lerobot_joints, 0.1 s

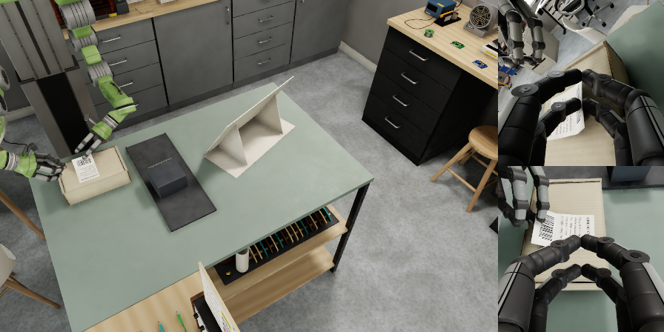R joints 8 13 65 24 97 -131 51, 594 -89 1015, 0 74 -67, 100 -1 0, 0, tips 19 -6 146, 18 7 146, -18 7 145, -18 -7 145. L joints 4 -27 59 68 95 -97 -2, 506 -1 975, 29 -88 -38, -74 5 -68, 0, tips 18 7 146, 18 -6 146, -18 -6 146, -18 7 146. Torso joints 735. Base. Camera 1736 39 2075, -57 34 -75, 50 86 1
{"right_j1.pos": 8.5, "right_j2.pos": 13.1, "right_j3.pos": 64.6, "right_j4.pos": 24.2, "right_j5.pos": 96.8, "right_j6.pos": -131.1, "right_j7.pos": 51.3, "right_grip.pos": 0, "right_thumb_x.pos": 18.5, "right_thumb_y.pos": -6.4, "right_thumb_z.pos": 145.5, "right_index_x.pos": 18.4, "right_index_y.pos": 6.5, "right_index_z.pos": 146.3, "right_middle_x.pos": -18.4, "right_middle_y.pos": 6.5, "right_middle_z.pos": 145.4, "right_ring_x.pos": -18.4, "right_ring_y.pos": -6.6, "right_ring_z.pos": 145.4, "left_j1.pos": 4.0, "left_j2.pos": -26.7, "left_j3.pos": 59.4, "left_j4.pos": 68.1, "left_j5.pos": 95.1, "left_j6.pos": -97.4, "left_j7.pos": -1.8, "left_grip.pos": 0, "left_thumb_x.pos": 18.2, "left_thumb_y.pos": 6.8, "left_thumb_z.pos": 146.0, "left_index_x.pos": 18.4, "left_index_y.pos": -6.4, "left_index_z.pos": 145.5, "left_middle_x.pos": -18.4, "left_middle_y.pos": -6.4, "left_middle_z.pos": 145.8, "left_ring_x.pos": -18.4, "left_ring_y.pos": 7.0, "left_ring_z.pos": 146.0, "t1.pos": 735.4, "forward.pos": 0.0, "left.pos": 0.0, "turn_left.pos": 0.0}

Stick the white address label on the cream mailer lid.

{"right_j1.pos": -0.4, "right_j2.pos": 11.3, "right_j3.pos": 65.6, "right_j4.pos": 28.6, "right_j5.pos": 83.6, "right_j6.pos": -126.5, "right_j7.pos": 54.6, "right_grip.pos": 0, "right_thumb_x.pos": 18.5, "right_thumb_y.pos": -4.0, "right_thumb_z.pos": 144.2, "right_index_x.pos": 18.4, "right_index_y.pos": 2.7, "right_index_z.pos": 144.7, "right_middle_x.pos": -18.4, "right_middle_y.pos": 3.3, "right_middle_z.pos": 144.2, "right_ring_x.pos": -18.4, "right_ring_y.pos": -3.3, "right_ring_z.pos": 144.1, "left_j1.pos": 3.8, "left_j2.pos": -27.5, "left_j3.pos": 59.5, "left_j4.pos": 68.8, "left_j5.pos": 94.3, "left_j6.pos": -96.3, "left_j7.pos": -1.7, "left_grip.pos": 0, "left_thumb_x.pos": 18.1, "left_thumb_y.pos": 5.2, "left_thumb_z.pos": 144.6, "left_index_x.pos": 18.4, "left_index_y.pos": -3.6, "left_index_z.pos": 144.3, "left_middle_x.pos": -18.4, "left_middle_y.pos": -3.5, "left_middle_z.pos": 144.0, "left_ring_x.pos": -18.4, "left_ring_y.pos": 3.8, "left_ring_z.pos": 143.8, "t1.pos": 735.4, "forward.pos": -0.1, "left.pos": 0.1, "turn_left.pos": 0.0}
